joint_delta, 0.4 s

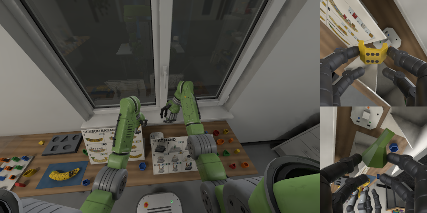R joints 0 10 64 38 140 158 -80, 548 -94 335, -13 44 -89, -92 -38 -5, 36, tips 18 -24 146, 18 27 147, -18 17 145, -18 -18 145. L joints -15 -13 70 65 120 148 -87, 509 79 317, 15 -3 -99, 74 -66 14, 38, tips 19 26 147, 18 -28 146, -18 -22 146, -18 23 145. Torso joints 835. Base. Camera 114 -19 922, 68 -6 -73, -10 -100 -1

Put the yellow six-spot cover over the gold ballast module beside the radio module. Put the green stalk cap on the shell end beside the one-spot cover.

R500500500499500500499485t500503499i500495499m500501500r500500500 L499501500500500500501485t500496499i500506499m500500500r500500500 B504560496
